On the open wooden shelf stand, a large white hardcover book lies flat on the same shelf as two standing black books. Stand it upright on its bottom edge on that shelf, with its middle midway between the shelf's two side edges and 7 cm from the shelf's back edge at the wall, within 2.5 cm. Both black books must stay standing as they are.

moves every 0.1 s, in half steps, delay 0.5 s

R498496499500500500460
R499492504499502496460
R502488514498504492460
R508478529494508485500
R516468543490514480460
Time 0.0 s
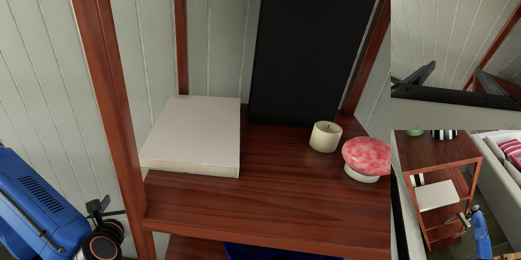C534 R448647381500536593599488505128

R522460554489518474472
R525458557487520470500
R528462554489522468500
R531466550489522468500
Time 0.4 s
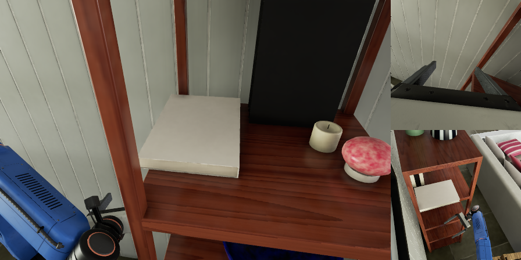C534 R449646383503537593599485503107

R530474548487524468500
R530480546487524468500
R526484547487524468500
R528488546487522468500
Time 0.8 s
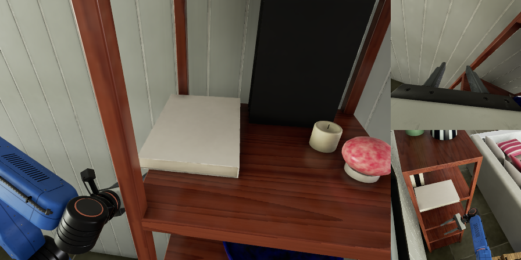C534 R454639393520543588594467494064

R524490549487522468500
R524492547487522468500
R523490545487520470500
R525488543487520470500
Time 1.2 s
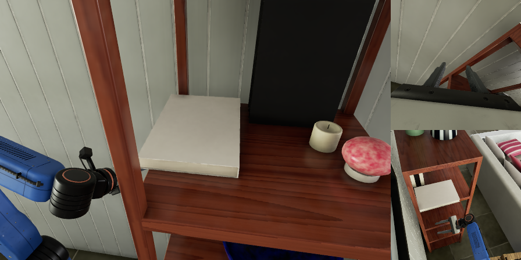C534 R460635403542544579584447485064

R525486539487518470500
R524482535487518470500
R525478528486520473500
R525472524486522473500
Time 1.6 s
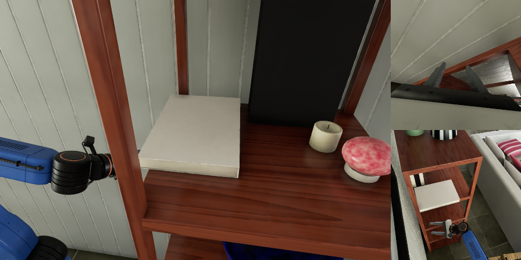C534 R466634413562540568568429480064

R522466512485522475500
R519462501485524475500
R509450487485526475500
R501446475485530477500
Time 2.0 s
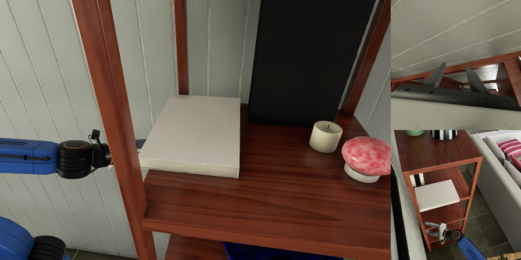C534 R471632421576531556550416480064

R490440457486532481500
R480436443487534483500
R472428431487534485500
R470424423488536487500
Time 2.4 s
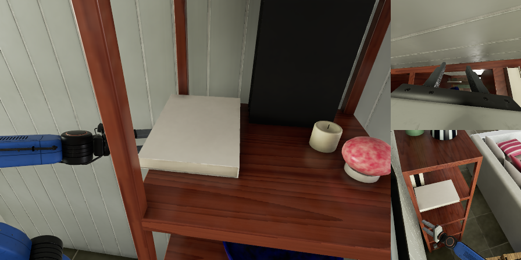C534 R476625424589522540531406483064

R473424418488538489500
R476420415488538489500
R483420418489538491500
R493420423490538493500
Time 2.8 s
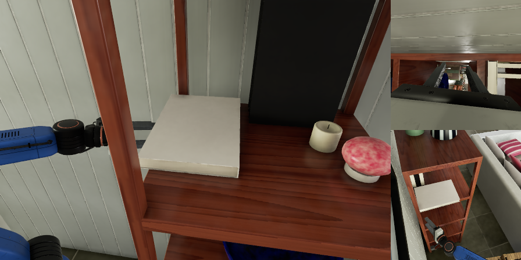C534 R474614415598512518515402488064

R509432437490532494500
R521446450493526496500
R528464465495518495500
R531482479
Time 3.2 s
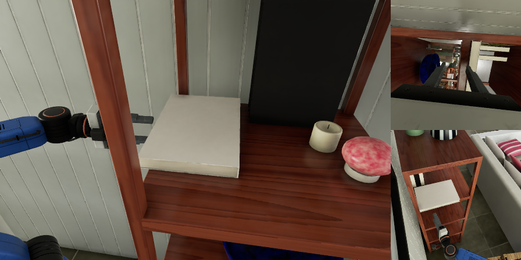C534 R469599399600505493505400494064

R529492486
R526496489
R519496493500500500500
hold
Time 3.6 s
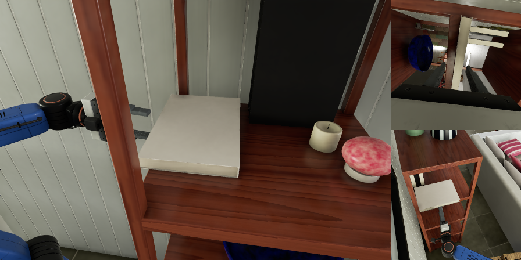C534 R471587387596501472501400499064

hold
R497496497
hold
R499496498500500500476
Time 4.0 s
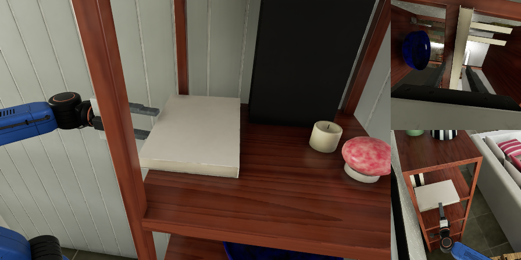C534 R477586385595500470500400500064

R503494497
R507494496
R509494495499500498500
R510494497
hold
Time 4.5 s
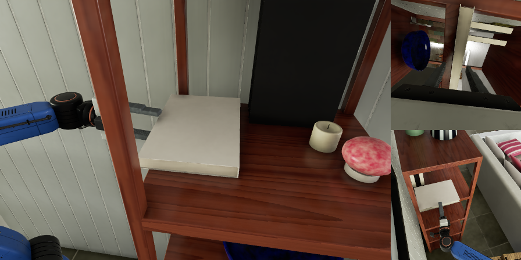C534 R478586384596500470500400500064

hold
R498496499500500500460
hold
hold
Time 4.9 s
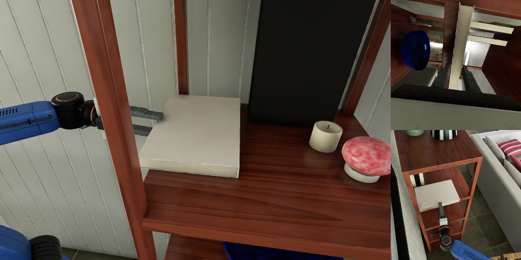C534 R479585384596500470500400500040

R489496499
R479496498
R460496497
R447496496
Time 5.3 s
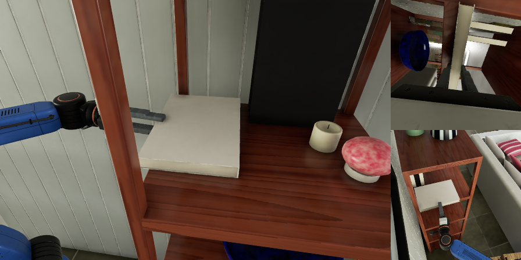C534 R480585384596500470500400500029

R439496497
R439496498
R446496499
R458496499500500500516
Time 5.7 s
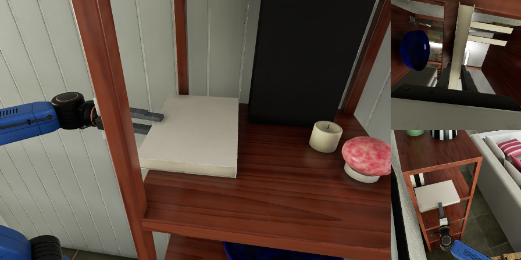C534 R478585384595500470500400500030

R474496497
hold
hold
R496496499
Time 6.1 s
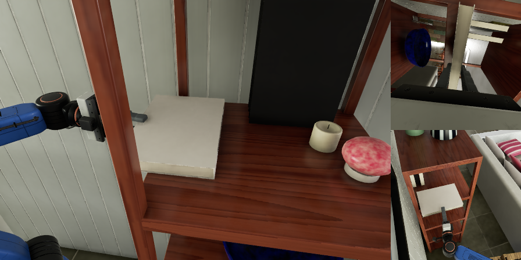C534 R467585384595500470500400500030

hold
hold
R510498497
R526496495
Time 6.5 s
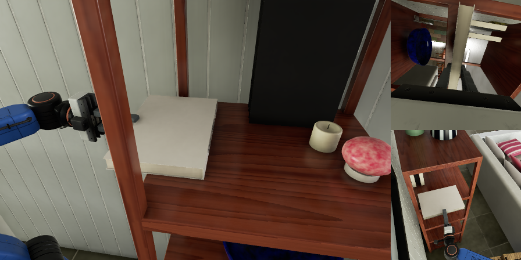C534 R463585383595500470500400500038

R547496491
R565496488
R565498488
R553498489
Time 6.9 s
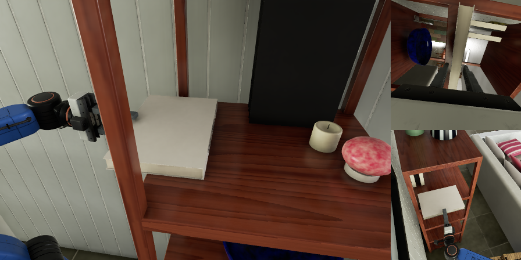C534 R463585384595500470500400500046

R529496492
R512496497
hold
R498496499
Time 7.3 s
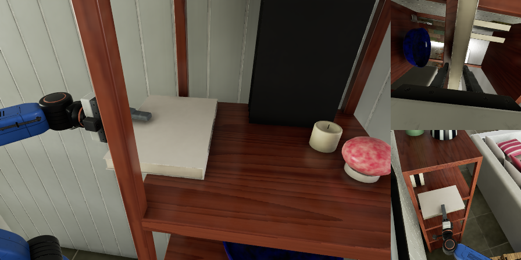C534 R473585382595500470500400500046

hold
hold
hold
R497494497
